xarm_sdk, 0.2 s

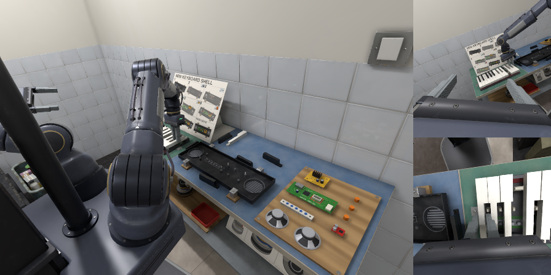R 496 107 34, -20 -10 -98, 24 96 -14, 17. L 217 487 296, 87 -44 -22, -49 -78 -38, 110. Base. Camera -137 -533 546, 70 51 -51, 54 -84 -10
right.set_servo_cartesian([496.2, 106.9, 34.4, -171.6, -9.6, 164.7])
right.set_gripper_position(128)
left.set_servo_cartesian([216.5, 486.6, 296.4, -119.8, -64.2, -89.7])
left.set_gripper_position(850)
base.move(0.0, 0.0, 0.0)

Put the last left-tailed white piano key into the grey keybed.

right.set_servo_cartesian([496.8, 104.7, 59.6, -171.7, -9.6, 164.7])
left.set_servo_cartesian([216.7, 486.6, 296.4, -119.7, -64.2, -89.7])
